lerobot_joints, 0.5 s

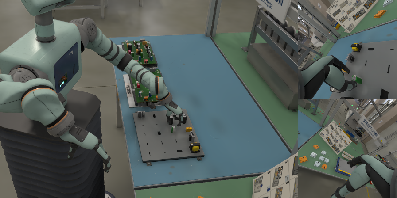R joints 54 131 -42 118 133 -62 32, 365 -434 422, 0 0 -100, 100 0 0, 81, tips 13 -10 103, 18 89 104, 3 90 105. L joints 26 38 -35 108 44 -88 72, 478 197 54, 0 0 -100, -100 2 0, 16, tips 13 -19 105, 13 -59 106, 5 -37 62. Torso joints 311. Base. Camera 635 -942 1040, -19 78 -60, 96 27 4
{"right_j1.pos": 54.0, "right_j2.pos": 131.1, "right_j3.pos": -41.7, "right_j4.pos": 118.1, "right_j5.pos": 132.8, "right_j6.pos": -62.1, "right_j7.pos": 32.3, "right_grip.pos": 100, "right_thumb_x.pos": 12.6, "right_thumb_y.pos": -10.3, "right_thumb_z.pos": 103.3, "right_index_x.pos": 17.8, "right_index_y.pos": 89.0, "right_index_z.pos": 104.3, "right_middle_x.pos": 3.4, "right_middle_y.pos": 89.6, "right_middle_z.pos": 105.3, "left_j1.pos": 25.5, "left_j2.pos": 38.4, "left_j3.pos": -34.5, "left_j4.pos": 107.7, "left_j5.pos": 44.3, "left_j6.pos": -88.0, "left_j7.pos": 72.0, "left_grip.pos": 20, "left_thumb_x.pos": 12.9, "left_thumb_y.pos": -19.3, "left_thumb_z.pos": 104.5, "left_index_x.pos": 13.0, "left_index_y.pos": -59.5, "left_index_z.pos": 105.6, "left_middle_x.pos": 5.4, "left_middle_y.pos": -36.5, "left_middle_z.pos": 62.3, "t1.pos": 310.8, "forward.pos": 0.0, "left.pos": 0.0, "turn_left.pos": 0.0}

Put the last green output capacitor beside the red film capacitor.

{"right_j1.pos": 54.0, "right_j2.pos": 131.1, "right_j3.pos": -41.7, "right_j4.pos": 118.0, "right_j5.pos": 132.8, "right_j6.pos": -62.1, "right_j7.pos": 32.3, "right_grip.pos": 100, "right_thumb_x.pos": 12.6, "right_thumb_y.pos": -10.3, "right_thumb_z.pos": 103.3, "right_index_x.pos": 17.8, "right_index_y.pos": 89.0, "right_index_z.pos": 104.3, "right_middle_x.pos": 3.4, "right_middle_y.pos": 89.6, "right_middle_z.pos": 105.3, "left_j1.pos": 24.7, "left_j2.pos": 37.6, "left_j3.pos": -35.8, "left_j4.pos": 104.7, "left_j5.pos": 41.0, "left_j6.pos": -83.7, "left_j7.pos": 70.4, "left_grip.pos": 20, "left_thumb_x.pos": 13.2, "left_thumb_y.pos": -19.3, "left_thumb_z.pos": 104.5, "left_index_x.pos": 13.0, "left_index_y.pos": -59.3, "left_index_z.pos": 104.8, "left_middle_x.pos": 5.4, "left_middle_y.pos": -36.5, "left_middle_z.pos": 62.4, "t1.pos": 310.8, "forward.pos": 0.0, "left.pos": -0.2, "turn_left.pos": 0.0}
